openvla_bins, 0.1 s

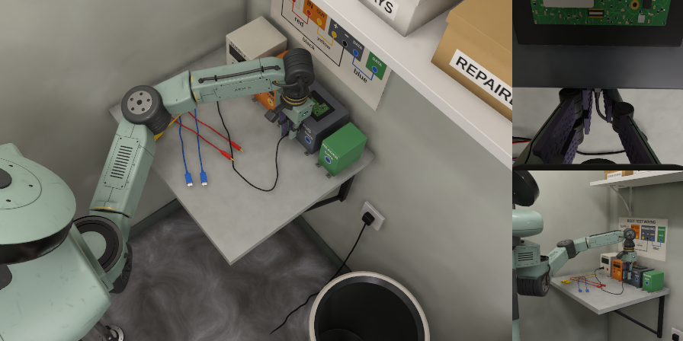R 89 -106 1381, -2 50 87, 63 68 -38, 11. Base. Camera 1196, 3 -50 -86

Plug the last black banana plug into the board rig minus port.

128 128 128 127 128 128 60 128 128 128
